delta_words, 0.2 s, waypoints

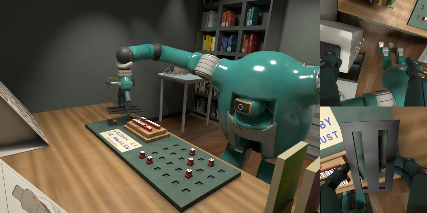R -149 290 924, 0 100 0, -38 0 92, 88, tips 0 -56 145, 12 49 147, -12 49 147. L 472 54 484, -1 100 1, -77 -1 64, 126, tips 0 75 145, 12 -74 147, -12 -74 147. Base. Camera 376, 1 29 96, 100 -4 0

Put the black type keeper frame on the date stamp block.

R right 12 up 4 near 12 cw 8 close 15t500507501i500496500m500495500 L right 0 B500500500
